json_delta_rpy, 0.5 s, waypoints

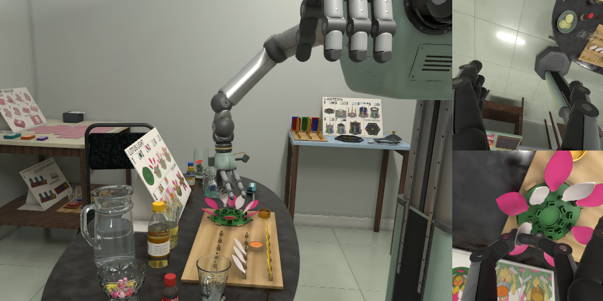R 357 -465 84, -4 8 -100, -32 94 9, 0, tips 0 -19 145, 23 101 130, 0 -5 134, -23 103 129. L 376 413 550, 0 0 -100, 0 -100 0, 126, tips 0 76 145, 23 -74 147, 0 -74 147, -23 -74 147. Base. Camera 537 823 530, -14 -97 -22, -99 13 3

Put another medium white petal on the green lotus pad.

{"right": {"position": {"x": 0.1, "y": 0.1, "z": -8.6}, "rotation": {"roll": -0.5, "pitch": 1.0, "yaw": -0.7}, "thumb": {"thumb_x": 0.0, "thumb_y": 7.2, "thumb_z": -2.1}, "index": {"index_x": 0.0, "index_y": 1.4, "index_z": -1.4}, "middle": {"middle_x": 0.0, "middle_y": -5.5, "middle_z": -3.5}, "ring": {"ring_x": 0.0, "ring_y": -0.4, "ring_z": 0.0}}, "left": {"position": {"x": 0.3, "y": 0.2, "z": -0.1}}, "base": {"forward": 0.0, "left": 0.1, "turn_left": 0.0}}
